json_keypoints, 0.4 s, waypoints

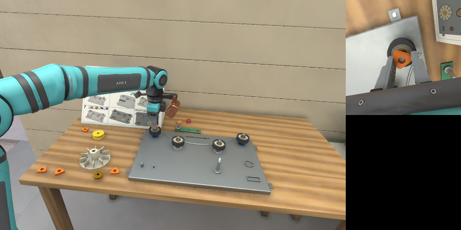R 707 -146 86, 0 0 -100, 95 30 0, 28. Camera 29 -547 595, 78 36 -50, 44 -90 4
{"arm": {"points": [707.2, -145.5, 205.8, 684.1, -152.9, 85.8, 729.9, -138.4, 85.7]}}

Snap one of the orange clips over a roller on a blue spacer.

{"arm": {"points": [705.8, -145.8, 204.1, 697.2, -149.2, 84.0, 715.8, -142.0, 84.2]}}
